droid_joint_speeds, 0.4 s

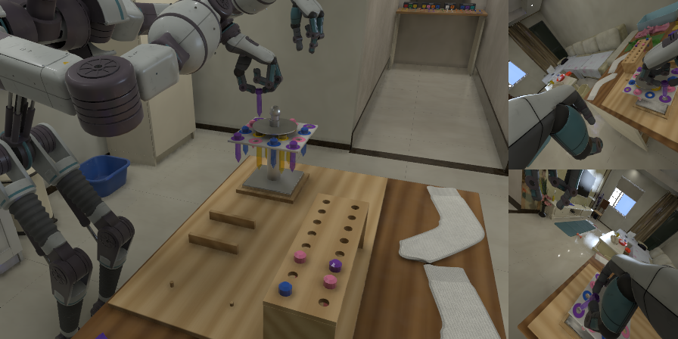R joints 111 8 -77 109 47 -97 77, 626 239 251, 3 0 -100, 96 27 3, 7, tips 24 37 133, 27 74 135, 9 56 81. L joints 84 78 -32 105 90 -77 -2, 672 483 346, 1 0 -100, -91 42 -1, 17, tips 22 -32 153, 23 -85 155, 9 -54 93. Torso joints 411. Base. Camera 1095 -751 571, -39 80 -45, 90 44 -1

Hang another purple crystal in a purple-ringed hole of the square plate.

[-0.13, 0.03, -0.14, 0.01, -0.16, 0.11, 0.04, 1.00, 0.000, 0.000, 0.000, 0.000, 0.000, 0.000, 0.000, 0.000, 0.000, 0.00, 0.00, 0.00, 0.00, 0.00, 0.00, 0.00, 0.86, 0.000, 0.000, 0.000, 0.000, 0.000, 0.000, 0.000, 0.000, 0.000, 0.000, 0.000, 0.000, 0.000]
